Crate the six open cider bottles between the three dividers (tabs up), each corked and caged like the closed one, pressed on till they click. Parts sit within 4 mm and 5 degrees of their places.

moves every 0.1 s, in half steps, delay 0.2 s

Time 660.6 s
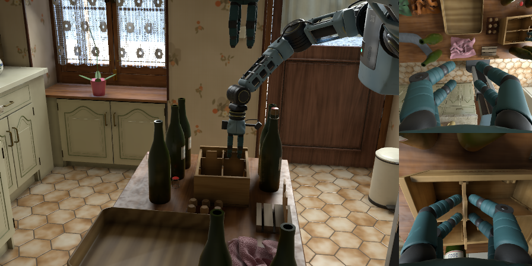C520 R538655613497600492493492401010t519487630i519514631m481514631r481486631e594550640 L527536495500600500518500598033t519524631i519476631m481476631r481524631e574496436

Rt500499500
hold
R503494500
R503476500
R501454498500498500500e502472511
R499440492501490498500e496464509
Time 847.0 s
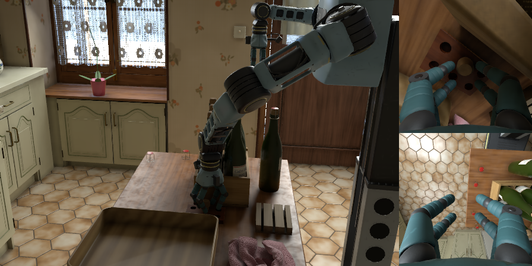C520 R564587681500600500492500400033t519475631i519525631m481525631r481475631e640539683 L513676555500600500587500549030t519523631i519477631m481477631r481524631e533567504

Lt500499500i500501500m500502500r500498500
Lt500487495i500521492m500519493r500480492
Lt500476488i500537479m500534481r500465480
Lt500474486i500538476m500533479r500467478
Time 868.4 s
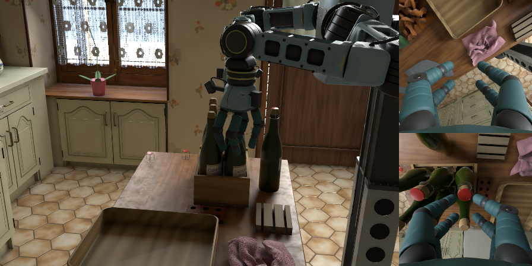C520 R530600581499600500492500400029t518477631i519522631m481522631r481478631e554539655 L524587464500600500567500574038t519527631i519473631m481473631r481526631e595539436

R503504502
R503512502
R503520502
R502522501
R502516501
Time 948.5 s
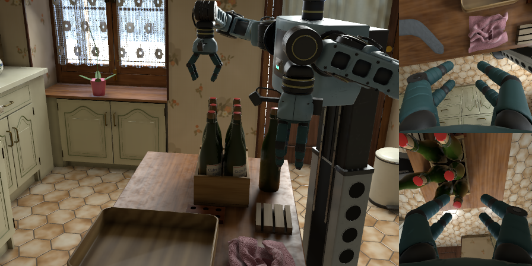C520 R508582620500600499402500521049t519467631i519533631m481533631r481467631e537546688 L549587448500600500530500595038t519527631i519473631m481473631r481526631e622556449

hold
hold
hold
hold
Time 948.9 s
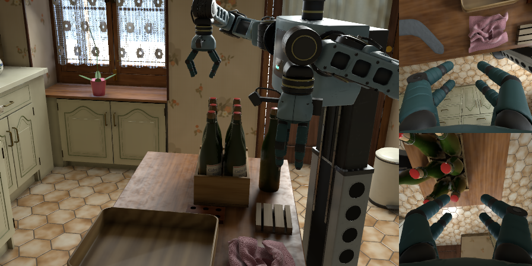C520 R507581622500600500402500521049t519467631i519533631m481533631r481467631e538546689 L549587448500600500530500595038t519527631i519473631m481473631r481526631e622556449

hold
hold
hold
hold
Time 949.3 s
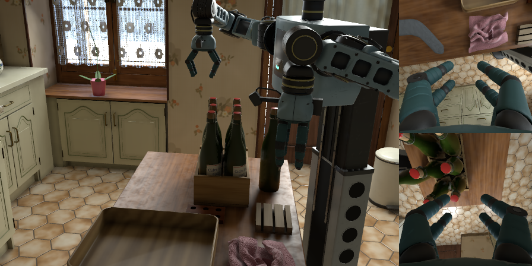C520 R508581622500600500402500521049t519467631i519533631m481533631r481467631e538546689 L549587448500600500530500595038t519527631i519473631m481473631r481526631e622556449

hold
hold
hold
hold
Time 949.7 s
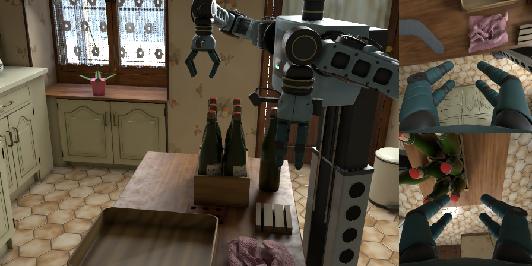C520 R507581622500600500402500521049t519467631i519533631m481533631r481467631e538546689 L549587448500600500530500595038t519527631i519473631m481473631r481526631e622556449

done
